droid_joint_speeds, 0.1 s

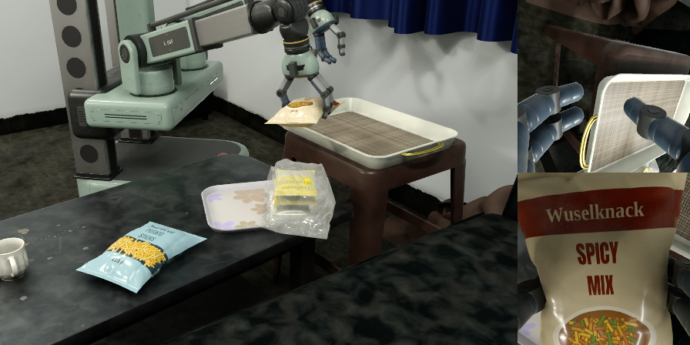R joints 34 106 192 9 -101 -16, 576 -480 618, 16 8 -98, 95 -28 13, 80, tips 0 -49 146, 12 48 147, -12 48 147. L joints -11 110 57 15 -78 155, 603 3 653, 46 -35 -82, 66 -49 57, 34, tips 0 26 145, 12 -25 147, -12 -25 147. Torso joints 181. Camera 739 -1762 1020, -20 89 -40, 98 21 -2

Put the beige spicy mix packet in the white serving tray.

[-0.27, -0.06, 0.092, 0.15, 0.19, 0.88, 0.40, 0.000, 0.000, 0.000, 0.000, 0.000, 0.000, 0.000, 0.000, 0.000, 0.00, 0.00, 0.000, 0.00, 0.00, 0.00, 0.73, 0.000, 0.000, 0.000, 0.000, 0.000, 0.000, 0.000, 0.000, 0.000, 0.000]
